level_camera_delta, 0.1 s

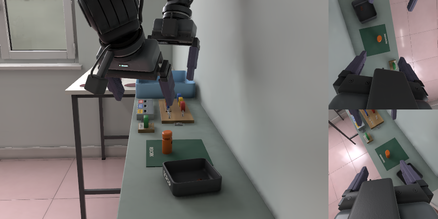R -39 135 587, 19 76 62, 95 1 -30, 94. L 11 118 734, -14 94 -32, -94 -3 33, 94. Base. Camera 1110, 0 27 96, 100 0 0

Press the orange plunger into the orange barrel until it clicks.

R497495498500500500500 L501500500500500500500 B500500500
